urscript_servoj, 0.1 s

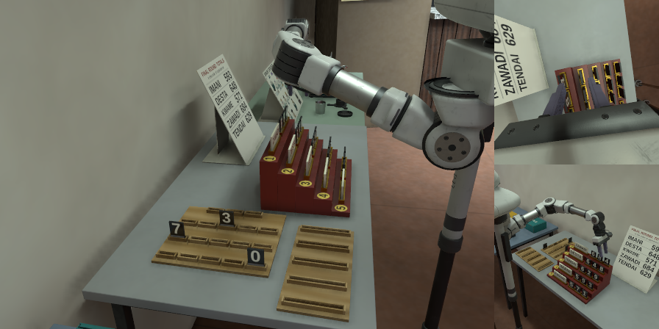R joints 24 111 93 78 68 71 2, 483 -601 278, -7 -33 -94, -98 22 0, 43. Torso joints 641. Base. Camera 627 780 664, 3 -90 -43, -100 -1 -4
servoj([0.4108, 1.9344, 1.6293, 1.3573, 1.1948, 1.2453, 0.0299])
rq_move(156)
set_torso([0.641])
set_base([0.000, 0.000, 0.0000])

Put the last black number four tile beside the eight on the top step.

servoj([0.3839, 1.9226, 1.5422, 1.5229, 1.2685, 1.2710, -0.1357])
rq_move(80)
set_torso([0.640])
